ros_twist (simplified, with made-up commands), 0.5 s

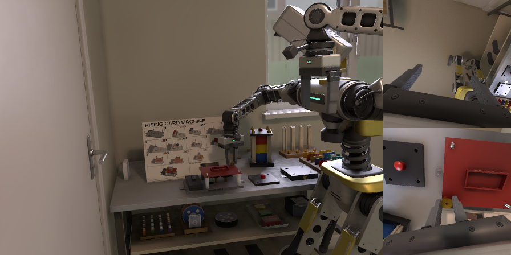R 322 -355 845, 0 0 -100, 95 32 0, 25. L 269 301 1179, 0 0 -100, 0 -100 0, 110. Base. Camera 683 1042 1293, -13 -97 -19, -99 14 -6

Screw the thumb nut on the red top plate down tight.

right_twist: {linear: {x: 0.000, y: -0.001, z: 0.000}, angular: {x: 0.00, y: 0.00, z: -2.23}}
right_gripper: {position: 0.000}
left_twist: {linear: {x: 0.000, y: 0.000, z: 0.000}, angular: {x: 0.00, y: 0.00, z: 0.00}}
left_gripper: {position: 0.110}
cmd_vel: {linear: {x: 0.000, y: 0.000}, angular: {z: 0.000}}
